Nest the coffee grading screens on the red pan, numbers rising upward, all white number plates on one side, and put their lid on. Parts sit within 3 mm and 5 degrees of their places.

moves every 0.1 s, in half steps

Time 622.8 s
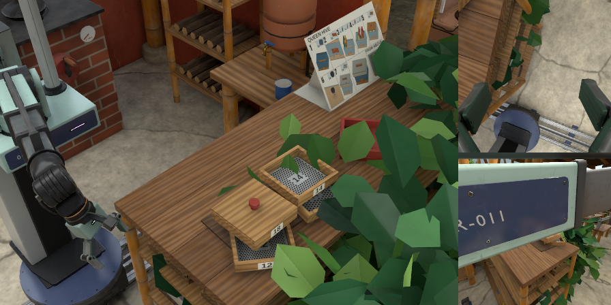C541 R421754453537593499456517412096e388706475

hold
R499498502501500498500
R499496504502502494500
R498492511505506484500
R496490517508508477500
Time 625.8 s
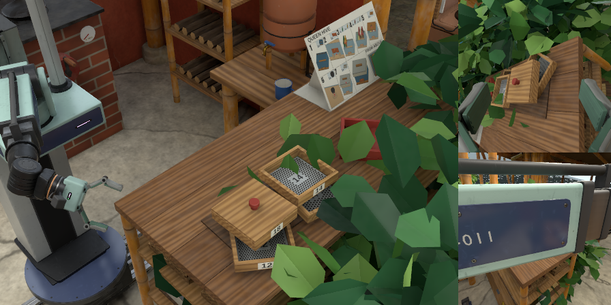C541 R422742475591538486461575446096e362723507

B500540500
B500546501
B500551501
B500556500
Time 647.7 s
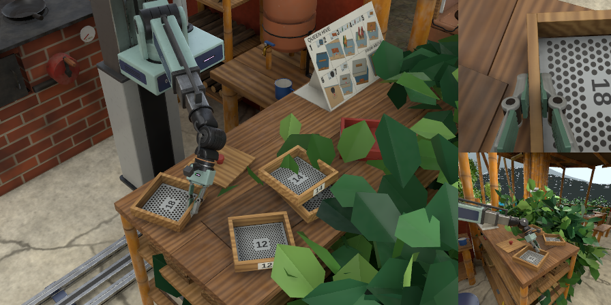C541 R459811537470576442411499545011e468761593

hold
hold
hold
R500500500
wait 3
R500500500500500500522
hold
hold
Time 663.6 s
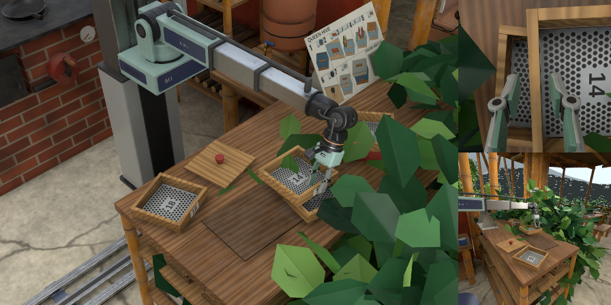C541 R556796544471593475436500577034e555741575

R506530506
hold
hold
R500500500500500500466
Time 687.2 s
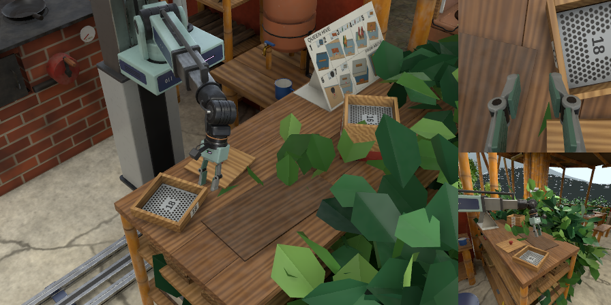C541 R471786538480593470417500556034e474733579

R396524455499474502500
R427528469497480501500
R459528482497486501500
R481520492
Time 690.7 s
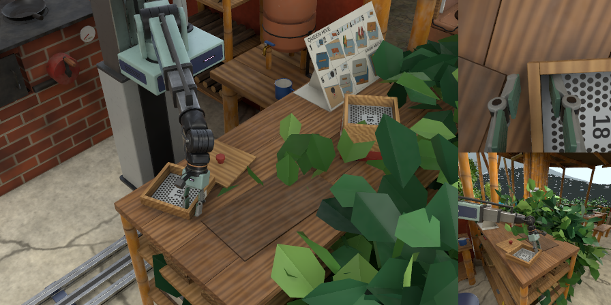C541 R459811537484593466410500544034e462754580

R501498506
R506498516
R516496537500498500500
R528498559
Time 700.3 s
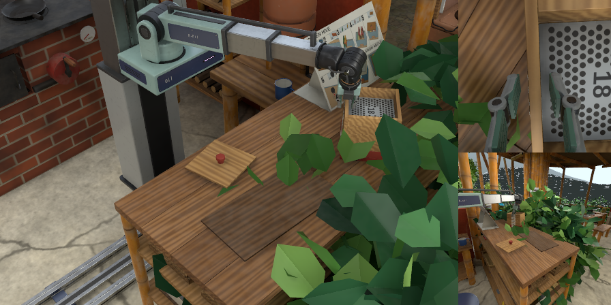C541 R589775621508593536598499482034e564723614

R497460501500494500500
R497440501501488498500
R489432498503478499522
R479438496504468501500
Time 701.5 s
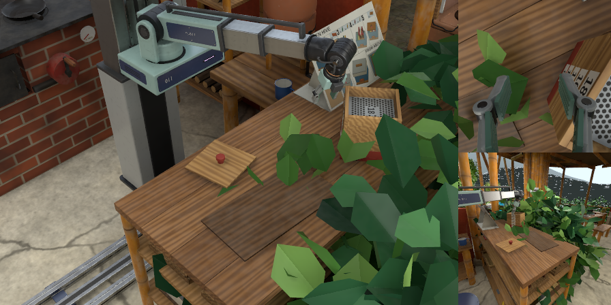C541 R567765616488593534593498537056e554715611

R413524479492454497500
R413526479494454498500
R413526479494454498500
R413524479497454501500
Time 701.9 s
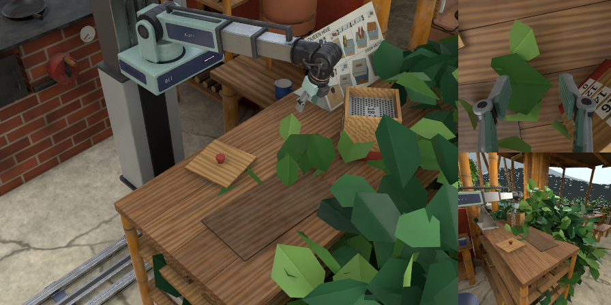C541 R553769613482595527580499560056e544718613

R413524479499452502500
R413524479501452503500
R413526479501452503500
R413524479502454504500
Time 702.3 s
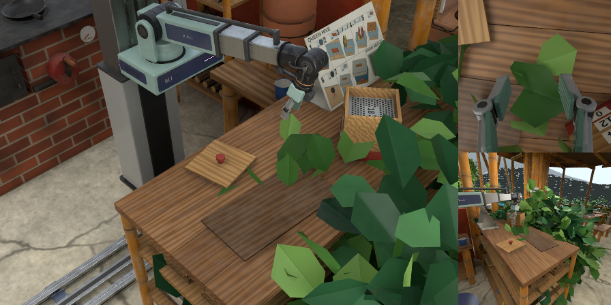C541 R539773609475594521561499579056e534722613

R413524479503454507500
R413524479503454509500
R413524479504454512500
R415524480505454515500
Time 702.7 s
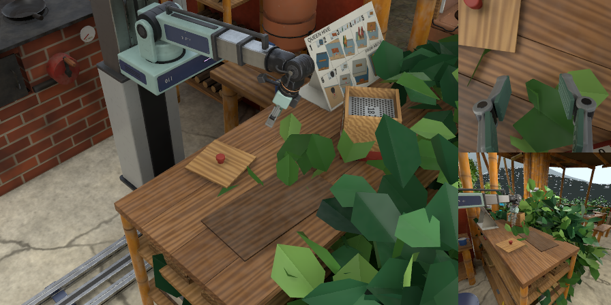C541 R525777606466593515539500592056e525726614

R415524480505454518500
R417522481504456519500
R418522479503456521500
R418522479502456523500
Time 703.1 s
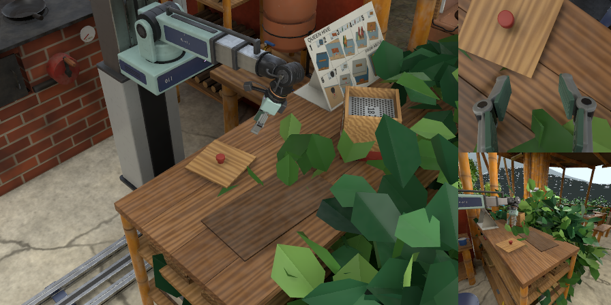C541 R511781603454588507515500599056e519731616

R416522478500454522500
R414522477500454519500
R413524479497454515500
R414524477498454511500
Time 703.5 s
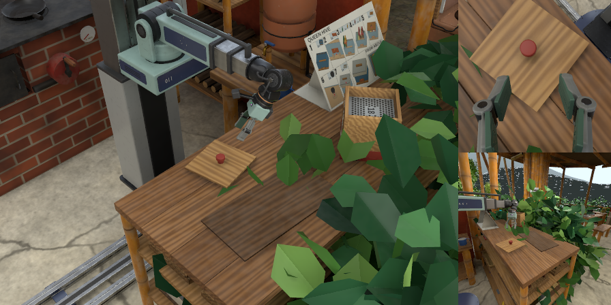C541 R497785599444583494489500599056e510737620

R418522479497454508500
R424522481498456506500
R434518483497464505500
R451514487498472503500
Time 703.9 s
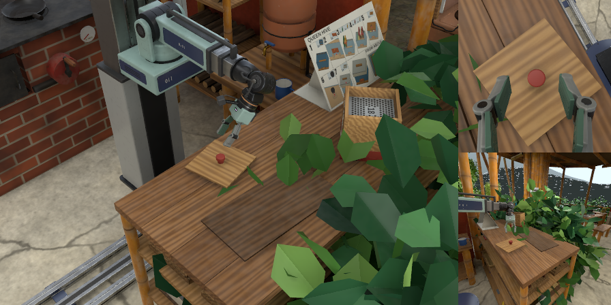C541 R484789596445581480465500594056e498741626

R468508491498482503500
hold
hold
hold
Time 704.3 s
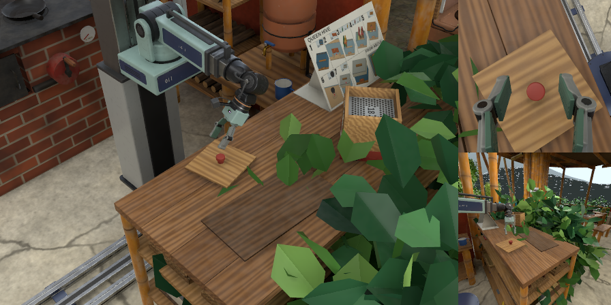C541 R480790595445580475458500591056e494742628

hold
R500510500
R500524500
R500548500
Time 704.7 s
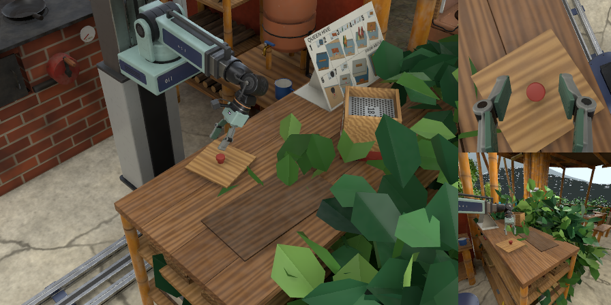C541 R480792595445580475458500591056e494743628

R500568500
R502582501
R502584501
R502570501
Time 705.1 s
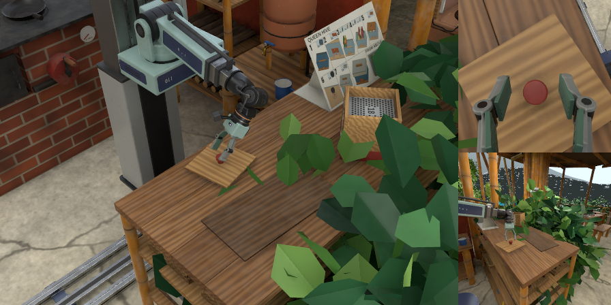C541 R480805595445579474458500591056e495753628

R502552501
hold
R499514502
hold
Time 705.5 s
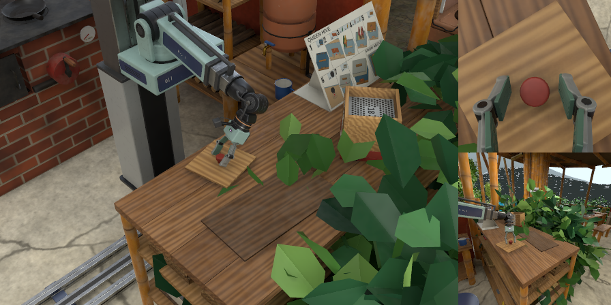C541 R480810595445580474458500591056e495758628

R500502500501500498460
R500500500501500498460
R500500500500500500460
R500500500500500500460
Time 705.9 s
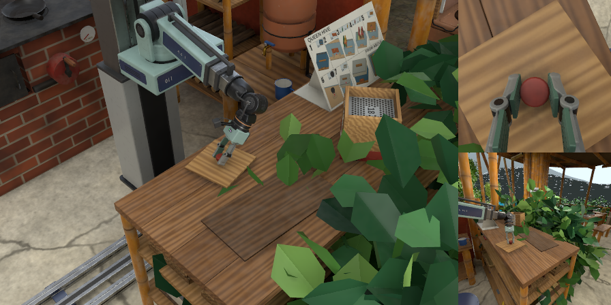C541 R480810595446580475458500591030e495758628

R500500500500500500490
R500500500500500500490
R500500500500500500490
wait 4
R500490500
R500476500500498500500
R502452497500492500500
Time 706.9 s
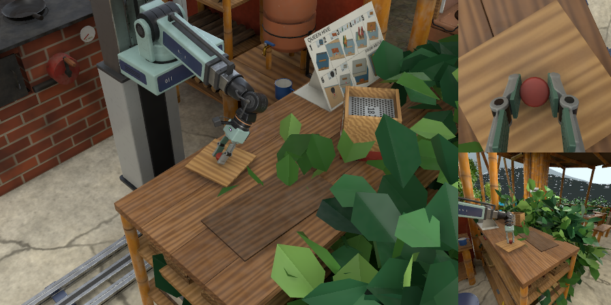C541 R480808595446580474457500590030e495757628

R506428492500484500500
R513402487500472500500
R523384484500462500500
R538380482500454500500
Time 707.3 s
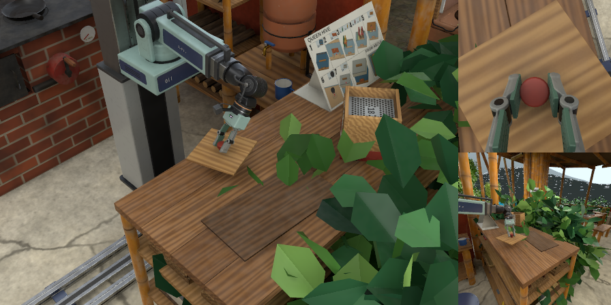C541 R483792593451580467443500582030e494746630

R552388484502452501500
R568400492501450503500
R579412504501452503500
R589424521499452502500
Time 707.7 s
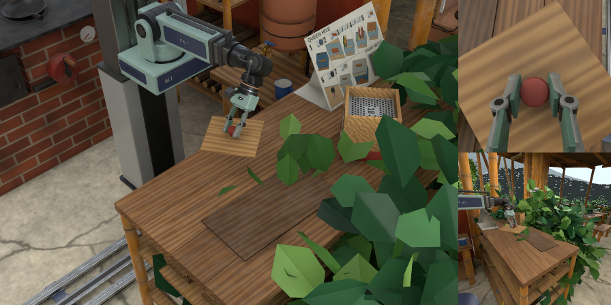C541 R494776592461580455423498564030e497732634

R598436533500452500500
R608450540500452500500
R616458543502452501500
R622464540502452501500
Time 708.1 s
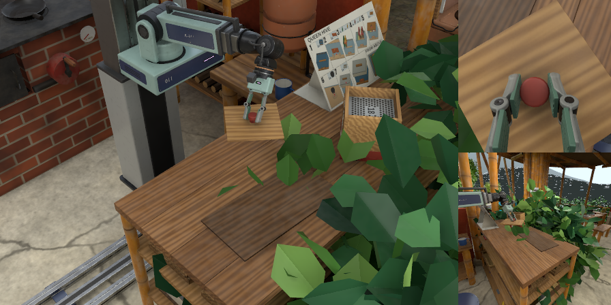C541 R511767598474580446409498540030e505725642

R627466536502452501500
R632468532500452500500
R634466529500452500500
R637468525500452500500
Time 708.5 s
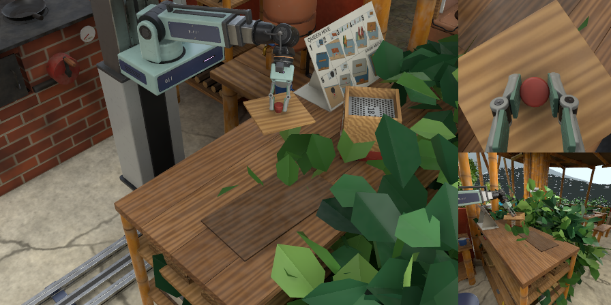C541 R533762603489580442401497514030e516720648

R638466524502452501500
R639466525502452501500
R639466525501452503500
R638466527499452502500
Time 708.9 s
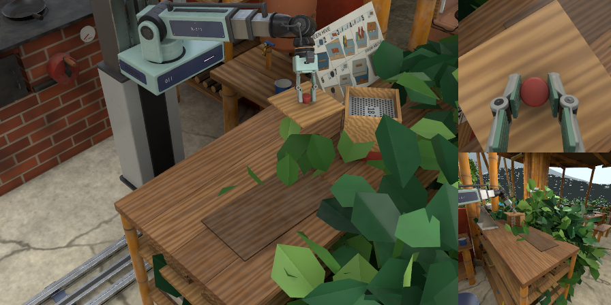C541 R553757606502581441401496490030e529715651

R638466527499452502500
R637466525500454500500
R638466527500454500500
R637466525500452500500
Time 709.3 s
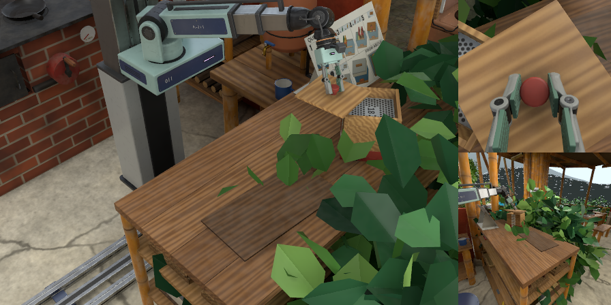C541 R579751611519581444408495462030e543710652

R637468525500452500500
R630476524500452500500
R622488523499452502500
R599510520499454502500
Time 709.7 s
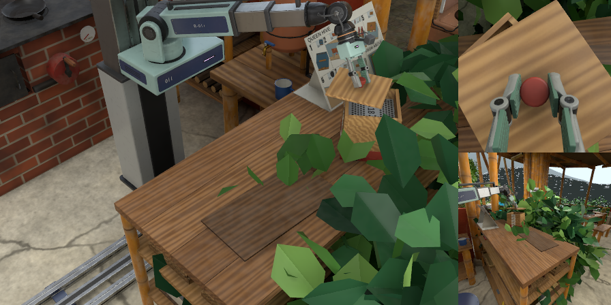C541 R600748614532581451422494438030e557707651

R576532516500456500500
R548542510500466500500
R526540505500474500500
R509526504
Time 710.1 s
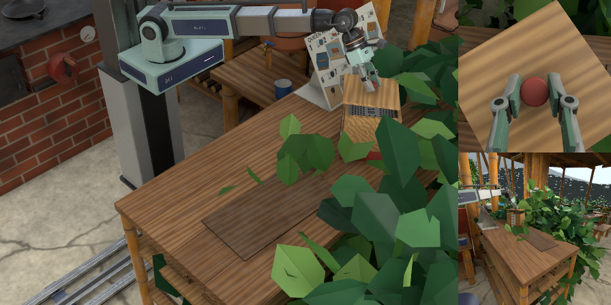C541 R608754616541581458435494424030e562711649

hold
hold
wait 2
R504504498
R507512497
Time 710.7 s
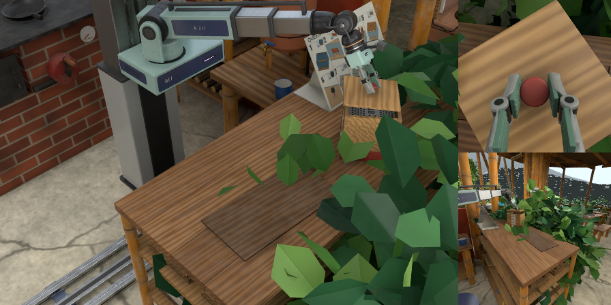C541 R608756616542581459436494423030e561713648

R508520496
R507524497
R506524499
R504524501
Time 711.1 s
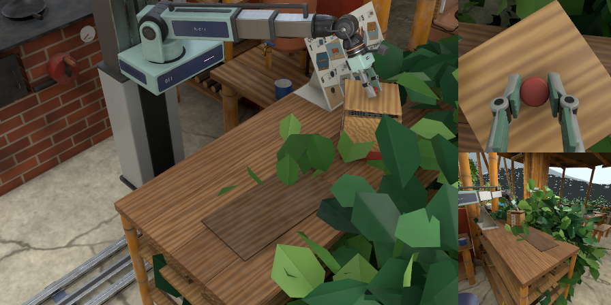C541 R609759615542581459436494423030e563716648

R510518507
R514512512
R512506510501500498500
R504506505503500495500
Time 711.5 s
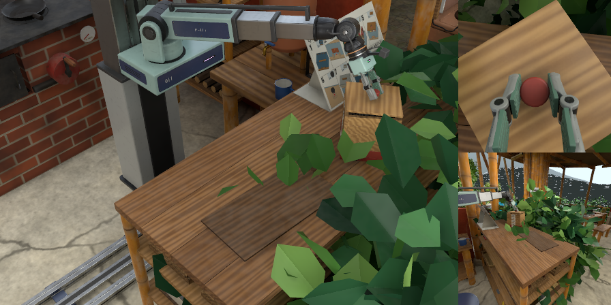C541 R611762616541581459436494423030e564718649

R498508499506500492500
R497510498507500490500
R494510498506500492500
R494508498
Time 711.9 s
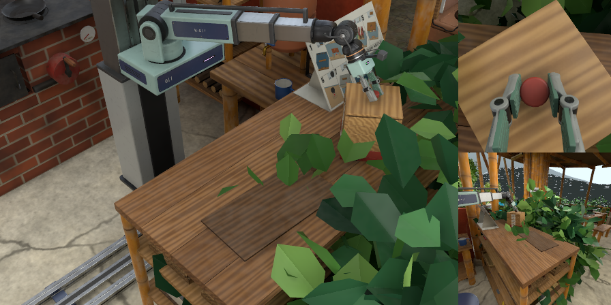C541 R611764616546580461436499423030e562720648

R494506498
R497506501
hold
hold
R500498500
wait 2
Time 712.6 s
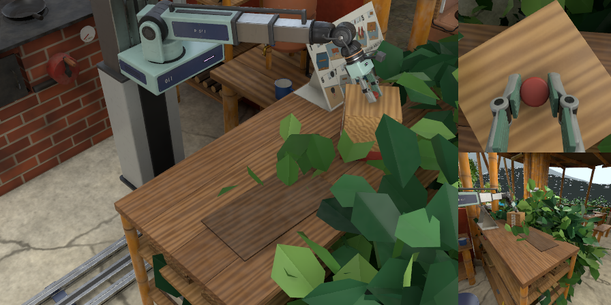C541 R611764616546580462436500423030e561721647

hold
R500500500500500500526
hold
hold
hold
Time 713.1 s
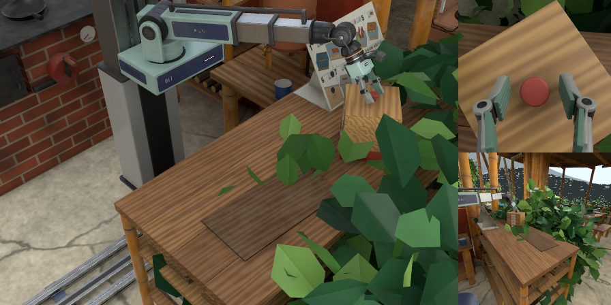C541 R611764616546580461436500423056e561721647

R500500500
R500490500
R497476501
R485452505
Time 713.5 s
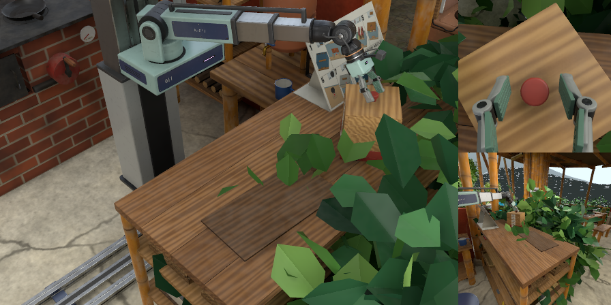C541 R610762616546580462436500423056e561720647

R466430508
R432424515
R399436522
R377450527
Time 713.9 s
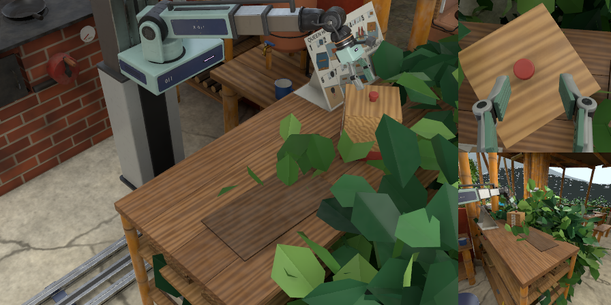C541 R599751619546580462436500423056e552711650

R368458530
R369462531
R375466530
R395472524
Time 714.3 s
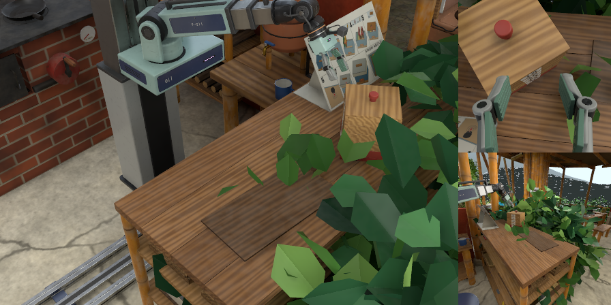C541 R578745624546580462436500423056e532706655

R423480519
R455488511
hold
hold
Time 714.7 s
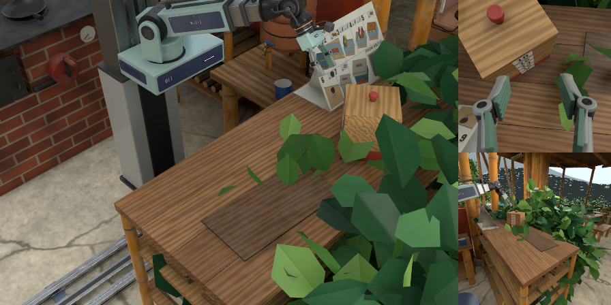C541 R570742626546580462436500423056e522704658

hold
hold
hold
hold
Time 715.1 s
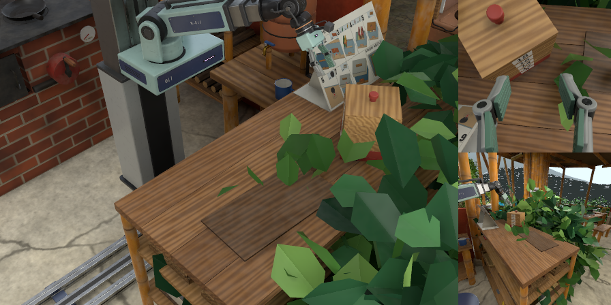C541 R570742626546580462436500423056e522704658

hold
hold
hold
hold
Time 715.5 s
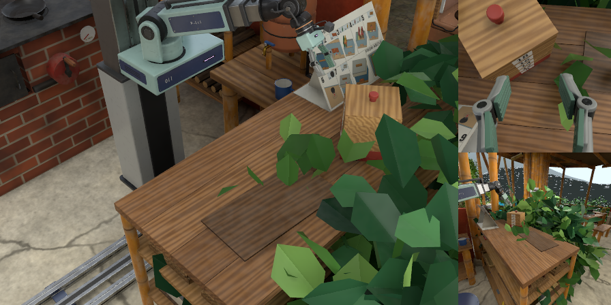C541 R570742626546580462436500423056e522704658

done
